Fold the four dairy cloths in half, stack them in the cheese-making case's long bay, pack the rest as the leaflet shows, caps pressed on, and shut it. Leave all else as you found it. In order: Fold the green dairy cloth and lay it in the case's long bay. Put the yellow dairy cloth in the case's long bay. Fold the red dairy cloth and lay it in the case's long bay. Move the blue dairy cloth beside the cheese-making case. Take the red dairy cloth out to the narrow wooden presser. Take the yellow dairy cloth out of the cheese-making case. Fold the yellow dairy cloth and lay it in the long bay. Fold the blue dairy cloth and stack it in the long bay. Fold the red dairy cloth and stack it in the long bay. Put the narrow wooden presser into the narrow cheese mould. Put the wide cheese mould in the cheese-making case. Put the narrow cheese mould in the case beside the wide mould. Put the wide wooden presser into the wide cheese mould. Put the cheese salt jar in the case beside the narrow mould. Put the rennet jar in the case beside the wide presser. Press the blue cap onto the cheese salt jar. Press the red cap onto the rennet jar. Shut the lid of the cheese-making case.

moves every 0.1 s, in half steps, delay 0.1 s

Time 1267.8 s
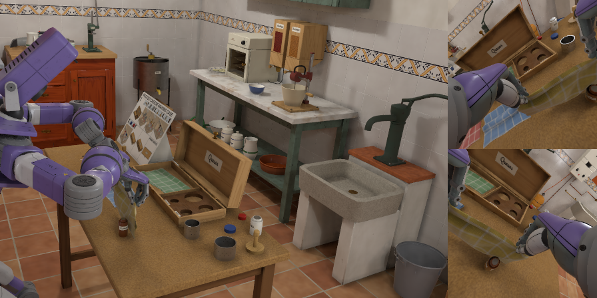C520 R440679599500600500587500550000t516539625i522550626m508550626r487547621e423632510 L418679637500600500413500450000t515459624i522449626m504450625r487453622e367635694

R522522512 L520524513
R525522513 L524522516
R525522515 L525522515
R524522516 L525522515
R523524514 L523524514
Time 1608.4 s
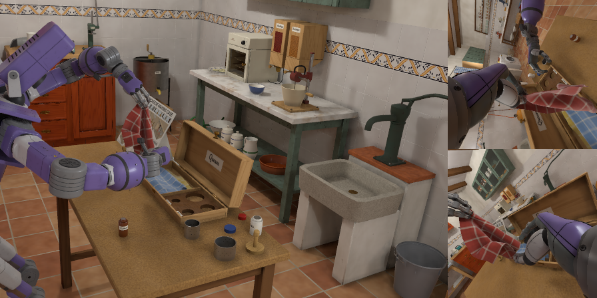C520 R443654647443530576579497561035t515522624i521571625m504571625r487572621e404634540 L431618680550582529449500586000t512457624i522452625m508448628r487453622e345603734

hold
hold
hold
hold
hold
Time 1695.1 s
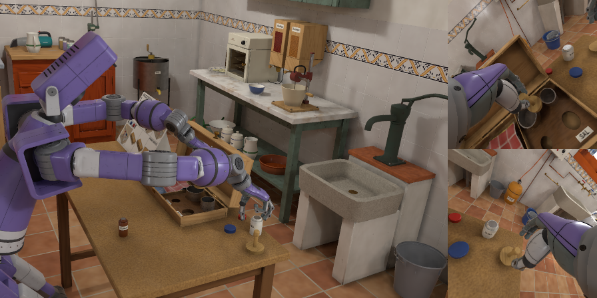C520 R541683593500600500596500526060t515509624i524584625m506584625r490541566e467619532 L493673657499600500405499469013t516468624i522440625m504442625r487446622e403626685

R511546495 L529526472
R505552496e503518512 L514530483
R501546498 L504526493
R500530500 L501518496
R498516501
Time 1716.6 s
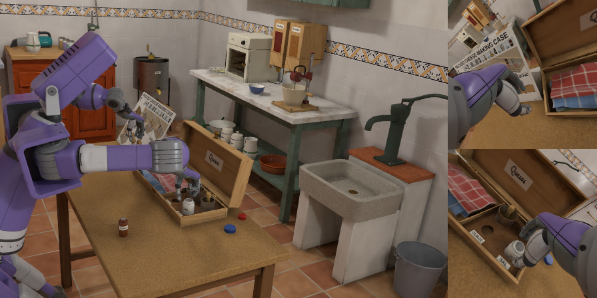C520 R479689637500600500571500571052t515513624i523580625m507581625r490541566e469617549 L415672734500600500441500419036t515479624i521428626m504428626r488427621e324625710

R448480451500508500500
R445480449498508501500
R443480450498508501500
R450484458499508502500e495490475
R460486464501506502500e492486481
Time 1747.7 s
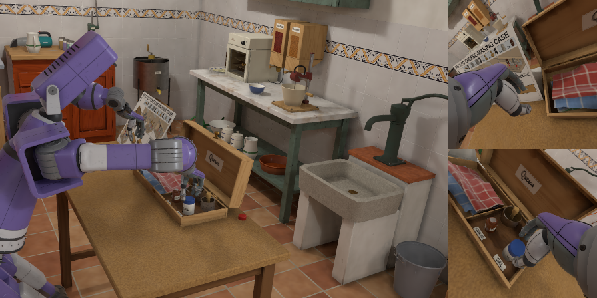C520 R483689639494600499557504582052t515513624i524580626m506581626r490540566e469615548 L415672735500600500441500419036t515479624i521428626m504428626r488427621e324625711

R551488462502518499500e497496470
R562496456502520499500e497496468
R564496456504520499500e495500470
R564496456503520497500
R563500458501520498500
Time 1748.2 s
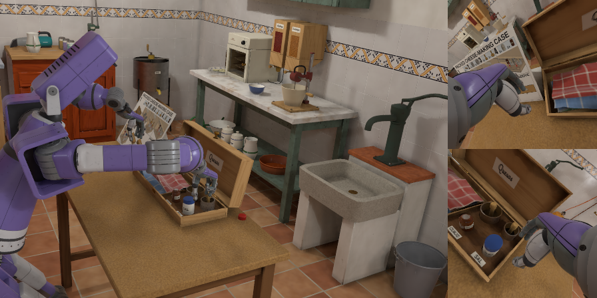C520 R497685629495600502568502574052t515513624i524580626m506581626r490540566e468614540 L415672735500600500441500419036t515479624i521428626m504428626r488427621e324626711

R563506475502518499500
R567510495504516501500
R568518511504514501500
R569520521504514501500e508514548
R570522525505514503500
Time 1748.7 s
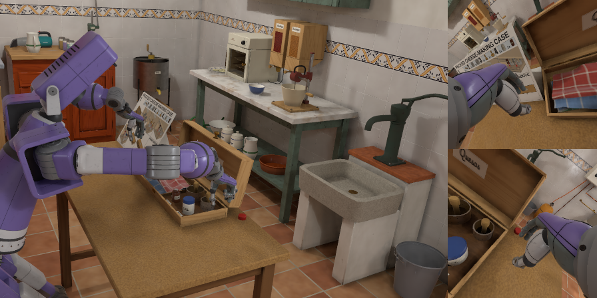C520 R514687625495600506578500562052t515513624i524580626m506581626r490540566e469617540 L415672735500600500441500419036t515479624i521428626m504428626r488427621e324626711

R568522526505512503500
R564526527502512501500
R560526532502512501500
R547532545502508499500
R528540552501504498500
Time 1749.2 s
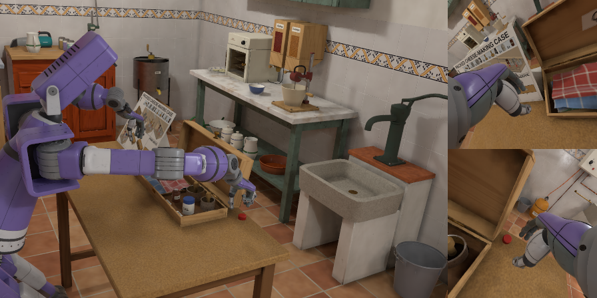C520 R532693632493599510585501552052t515513624i524580626m506581626r490540566e470626557 L415672735500600500441500419036t515479624i521428626m504428626r488427621e324625711

R513542550501504498500
R506540540
R502532527
R500524515
R498514507
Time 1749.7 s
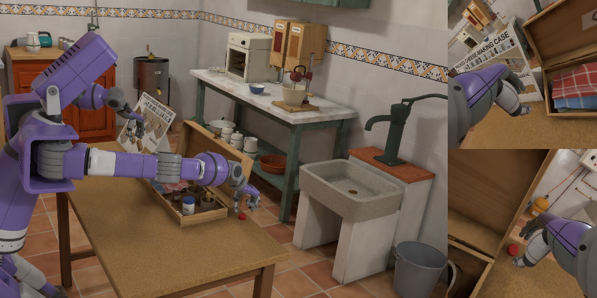C520 R536703643494599511587500550052t515513624i524580626m506581626r490540566e466636574 L415672735500600500441500419036t515479624i521428626m504428626r488427621e324626712

R499504502
hold
hold
hold
R501508502t500503500i500497500m500497500
R499518504t501504500i500498500
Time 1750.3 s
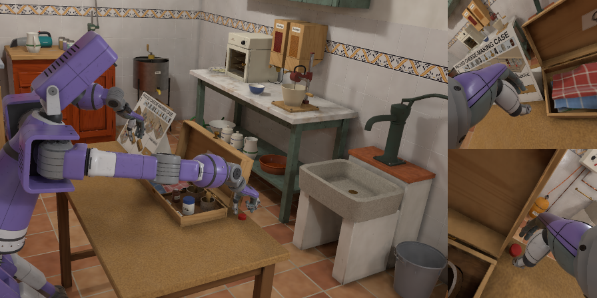C520 R535705644494599511587500550052t515513624i524580626m506581626r490540566e466638575 L415672735500600500441500419036t515479624i521428626m504428626r488427621e324625711

R497524505t501513498i499494499m500493498r500500498
R499522502t500502500i500498500m500498500r500500501
R501516502t500510498i500493499m500494498r500500499
R500512500t500495501i500501501m500501501r500500501
R500508500i500501500
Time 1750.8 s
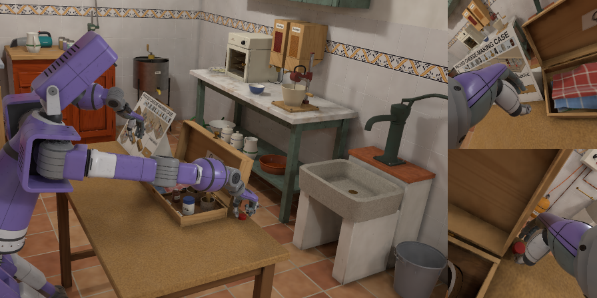C520 R535709644494599511587500550039t515521624i524575625m506575625r490540565e464641578 L415672735500600500441500419036t515479624i521428626m504428626r488427621e324626711

R500504500t500494501m500503501r500500501
hold
hold
Rt500504500i500498500m500497500
Rt500506500i500495500m500495500
Rm500495500
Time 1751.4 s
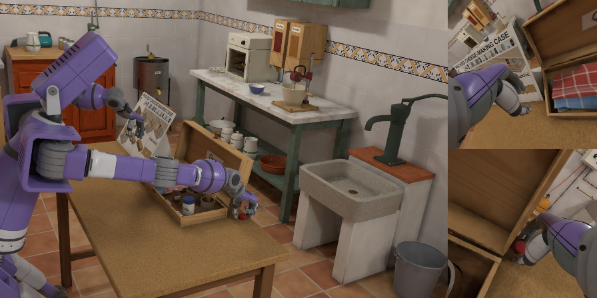C520 R535711644494599511587500550040t515519624i523575625m506575625r490540566e464642579 L415672735500600500441500419036t515479624i521428626m504428626r488427621e324625711

Rt500505500i500495500m500495500
Rt500504500i500496500m500495500
Rt500504500i500496500m500495500
Rt500504500i500496500m500495500
Rt499500500i500495500m500500499
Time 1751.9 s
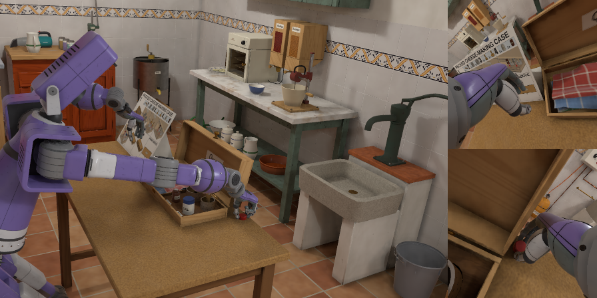C520 R535711644494599511587500550027t515525625i524568625m506568626r490540566e464642579 L415672735500600500441500419036t515479624i521428626m504428626r488427621e324625711

Rt500505499i500498500m500497499
Rt501517495i499494498m500493497r500500498
Rt503527491i499490497m499488496r500500497
Rt502521494i499492498m500491497
Ri499490497m500490496r500500497
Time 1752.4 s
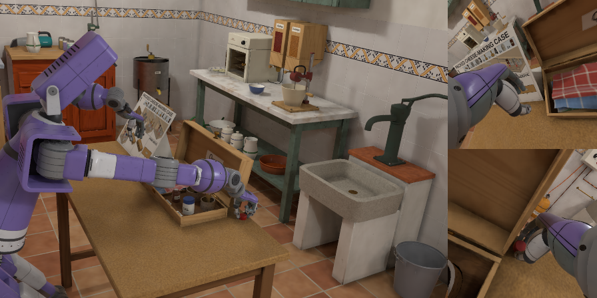C520 R535711644494599511587500550024t515528624i524567625m506567625r490540564e464642579 L415672735500600500441500419036t515479624i521428626m504428626r488427621e324626711

Ri498490497r500500497
hold
Rr500500497
hold
hold
Rm499490497r500501498
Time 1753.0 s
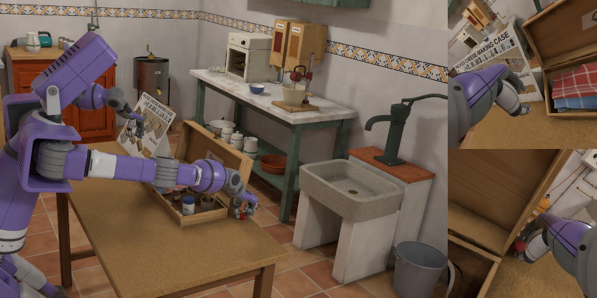C520 R535711644494599511587500550024t515528624i524566625m506566625r490540559e464642579 L415672735500600500441500419036t515479624i521428626m504428626r488427621e324625711

hold
hold
Rr500501498
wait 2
R501488498
R500472494
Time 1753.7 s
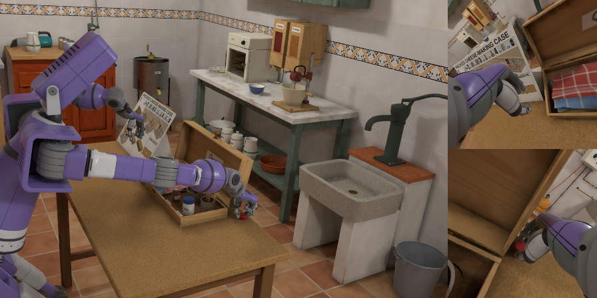C520 R535710644494599511587500550024t515528624i524566625m506566625r490542556e464642579 L415672735500600500441500419036t515479624i521428626m504428626r488427621e324625711

R499456484e522456462
R495450470
R491448457500498500500t502521493i499489497r500501500
R483450451501496502500t502522493m500489496
R470456455499494502500t502525491i498487496m500488495
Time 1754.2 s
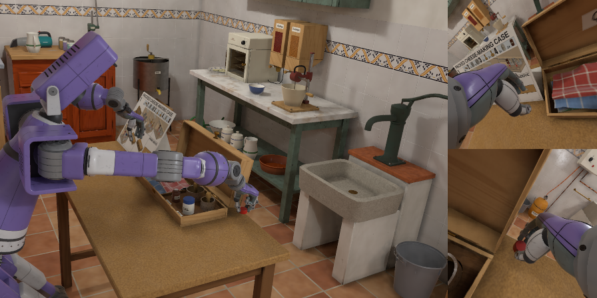C520 R534700639495599511586499550024t515528624i524566625m506566625r490542556e469631567 L415672735500600500441500419036t515479624i521428626m504428626r488427621e324626711

R456462463499490502500t503527490i498486495m500486494
R445468475500486500500
R435474480500486500500m500487495e497464440
R430474483501486502500e495466447
R433474485499484502500e492472452
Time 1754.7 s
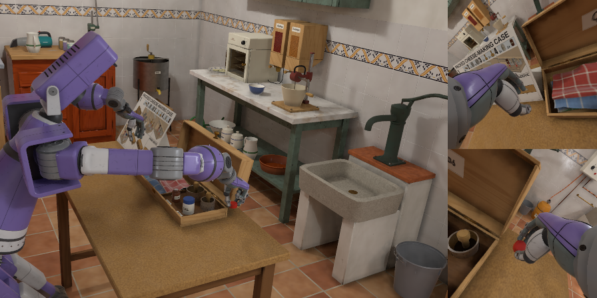C520 R522690630494599510581499558023t515528624i524566625m506566625r490543556e470621548 L415672735500600500441500419036t515479624i521428626m504428626r488427621e324626712

R433476485499484502500
R434478488501484502500
R433484505501486502500
R439488526500486500500
R442496542498486501500t502524492i497488497m500488496e504488526
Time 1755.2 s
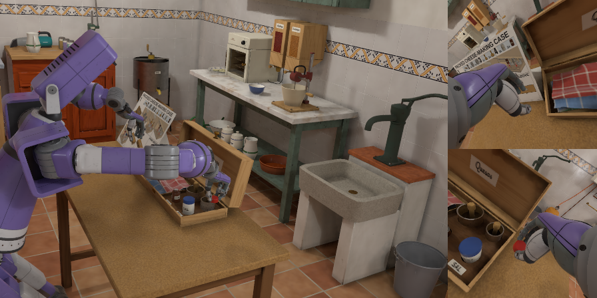C520 R504684627492599509573499568023t515528624i524566625m506566625r490543556e468616537 L415672735500600500441500419036t515479624i521428626m504428626r488427621e324625711

R444500550499488502500t502521493i498489497m500490496e505488536
R445498552501488502500t502519494i498490497
R444498550500488500500m500490496
R444498550500488500500
R445500548500488500500
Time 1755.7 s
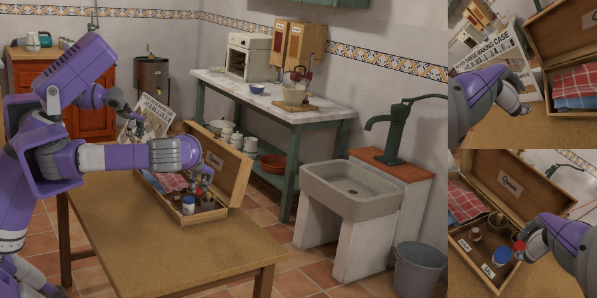C520 R489683640491599508565500576023t516528624i524566625m506566625r490543556e469614545 L415672735500600500441500419036t515479624i521428626m504428626r488427621e324626711

R444500550500488500500e500494544
R445500552500488500500e498492551
R449506553500488500500e498498549
R453516552502490501500e498508549
R463524542502494501500e498516542
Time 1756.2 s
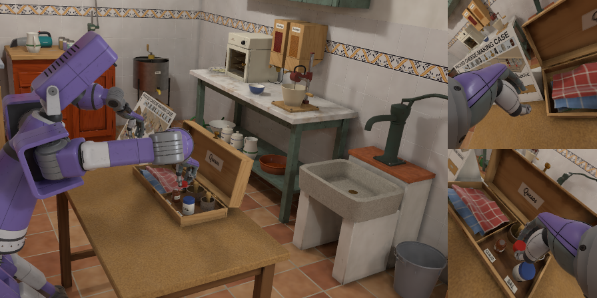C520 R475684653490599506556500583024t516528624i524566625m506566625r490543556e469613557 L415672735500600500441500419036t515479624i521428626m504428626r488427621e324626712

R474528531500496500500
R486526517
R493522506
R500512500
hold
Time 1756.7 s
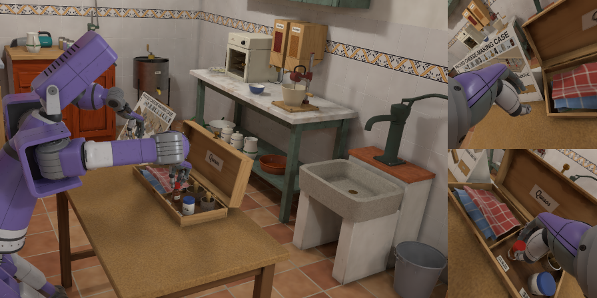C520 R468690660490599506553500585024t516528624i524566625m506566625r490543556e468617565 L415672735500600500441500419036t515479624i521428626m504428626r488427621e324625711

hold
hold
R500500500501500496500
R499500498502500493500
R499502498
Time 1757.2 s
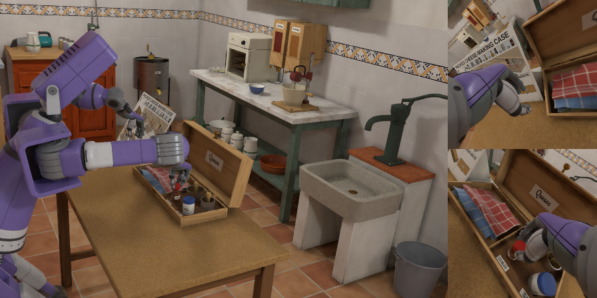C520 R469691660492599507553499585024t516528624i524566625m506566625r490543556e469618565 L415672735500600500441500419036t515479624i521428626m504428626r488427621e324625711

R502504499
R502506499
R500508500
R500508500
R500506500
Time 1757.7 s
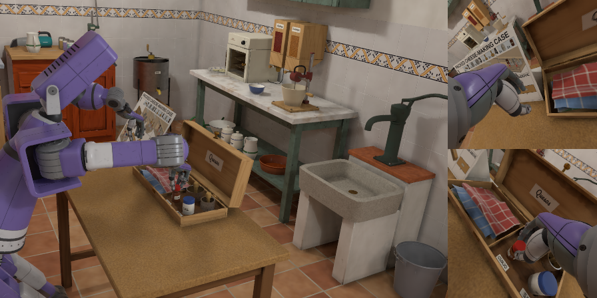C520 R469692660493599507553498585024t516528624i524566625m506566625r490543556e469619565 L415672735500600500441500419036t515479624i521428626m504428626r488427621e324625711

R500506500
R500506500
R500506500
R500504500
hold
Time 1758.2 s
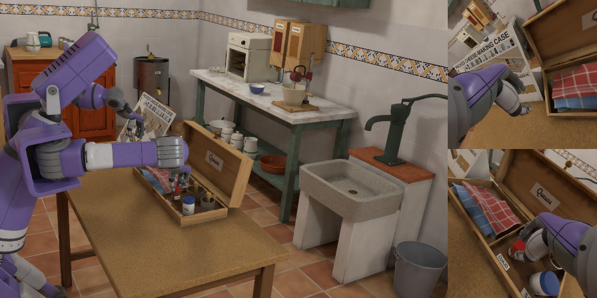C520 R469694660492599507553498585024t516528624i524566625m506566625r490543556e469620565 L415672735500600500441500419036t515479624i521428626m504428626r488427621e324625711

R500502500
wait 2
R500502500
R500504500
R500506500
R500508500t502522493i498488496m500490496
R500510500t502525492i498487496m500488496
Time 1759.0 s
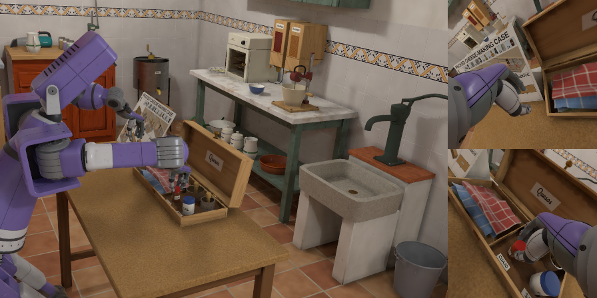C520 R469694660493599508553497585023t516528624i524566625m506566625r490543556e469620565 L415672735500600500441500419036t515479624i521428626m504428626r488427621e324625711

R500512500t503528490i498486495m500487495
R499512498
R499514498
hold
hold
hold
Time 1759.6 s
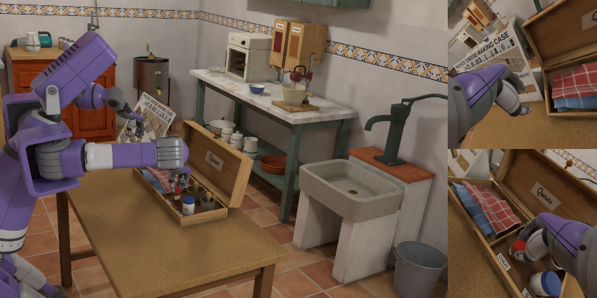C520 R469694660493599508553497585023t516528624i524566625m507566625r490543556e469621565 L415672735500600500441500419036t515479624i521428626m504428626r488427621e324625711

R500506500
R500502500
R500500500
R500498500
R500494500
R500492500
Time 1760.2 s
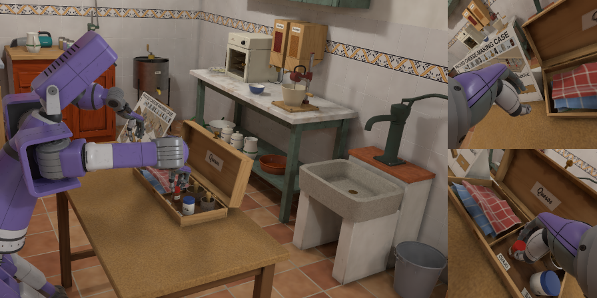C520 R469694660492599507553498585023t516528624i524566625m507566625r490543556e469620565 L415672735500600500441500419036t515479624i521428626m504428626r488427621e324625711

hold
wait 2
R500502500
R500504500
R500506500
Re499496504
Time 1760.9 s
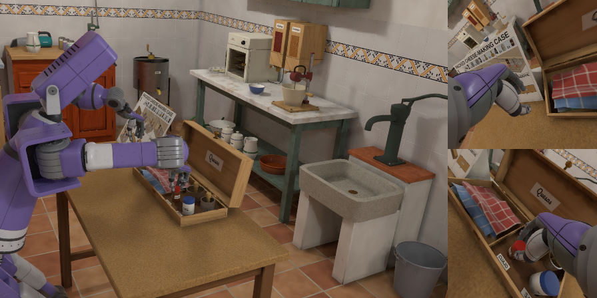C520 R469694660493599507553498585023t516528624i524566625m507566625r490543556e469620565 L415672735500600500441500419036t515479624i521428626m504428626r488427621e324625711

R500502500
hold
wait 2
Rt501515496i499493498m499494498
Rt500499500i500499500m500499500
Ri500501500m500501500
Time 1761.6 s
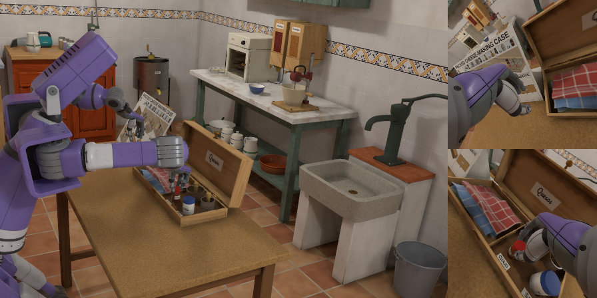C520 R469694660493599507553498585023t516527624i524566625m507566625r490543556e469620565 L415672735500600500441500419036t515479624i521428626m504428626r488427621e324625711

Rt500499500i500502500m501502500
Rt500499500i500502500m500502500
Rt500498500i500503500m500503500
Rt500490500i500509500m500509500r500498504
Rt500492500m500508500r500499505
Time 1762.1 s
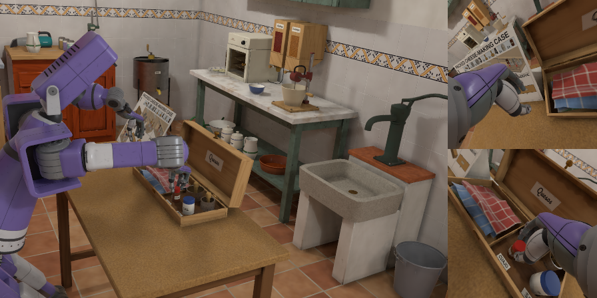C520 R469694660493599507553498585029t516525624i524569625m507569625r490543556e469620565 L415672735500600500441500419036t515479624i521428626m504428626r488427621e324625711

Rm500505500r500499506
Rt499499500i499501501r500499506
hold
Rr500499504
Ri500499500
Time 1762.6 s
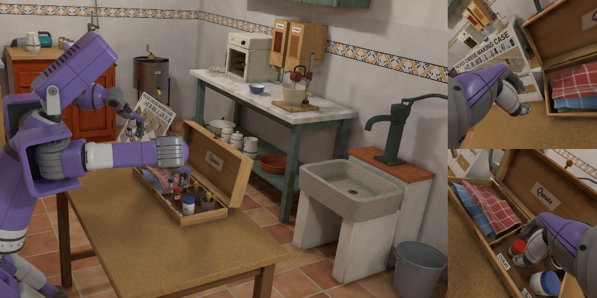C520 R469694660493599507553498585045t515517624i524577626m507576625r490541564e469620565 L415672735500600500441500419036t515479624i521428626m504428626r488427621e324625711

hold
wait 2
R500484500 L505494496t500503500i500497500m500497500r500497500
R499468496 L510486493
R500456487499502498500 L521476485502502499500
R502456472498506499500 L531470478501504498500
